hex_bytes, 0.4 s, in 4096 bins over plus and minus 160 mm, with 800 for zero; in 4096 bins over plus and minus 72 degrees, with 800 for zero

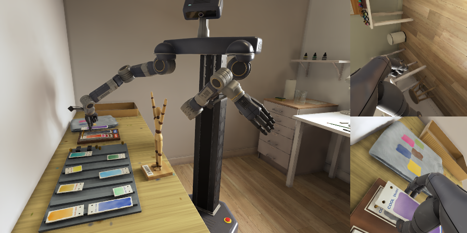R -569 471 1366, 3 100 6, -32 -5 95, 51, tips 15 14 124, 24 80 125, 6 80 125, -10 41 62, -21 40 55. L 337 257 822, 63 65 42, -31 -29 91, 96, tips 15 12 123, 21 -106 124, 4 -106 125, -13 -107 122, -28 -104 102. Base. Camera 533, 0 27 96, 100 -1 0

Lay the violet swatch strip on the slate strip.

80580D8268008008009F28008008008008008008008008008008008008008008007FD802803800800800000800800800800800800800800800800800800800800800800800800
